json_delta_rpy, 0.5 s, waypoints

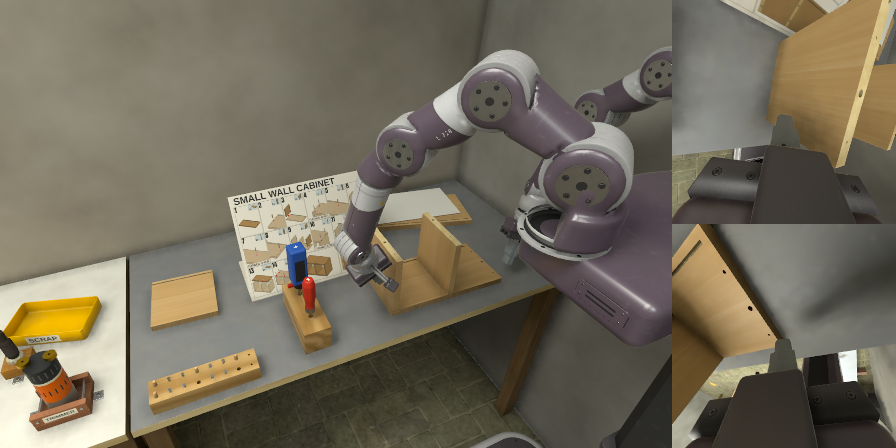R 409 -126 861, -10 32 -94, -31 -91 -27, 0. L 421 299 932, 31 -47 -83, -2 -87 49, 0. Base. Camera -279 698 1659, 76 -31 -57, -39 -92 -2

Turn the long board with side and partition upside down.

{"right": {"position": {"x": 5.4, "y": 2.8, "z": -25.0}, "rotation": {"roll": 0.1, "pitch": 0.0, "yaw": 0.8}}, "left": {"position": {"x": 4.3, "y": -7.2, "z": -83.7}, "rotation": {"roll": -5.1, "pitch": 1.7, "yaw": 1.3}}, "base": {"forward": 0.0, "left": 0.4, "turn_left": 0.0}}
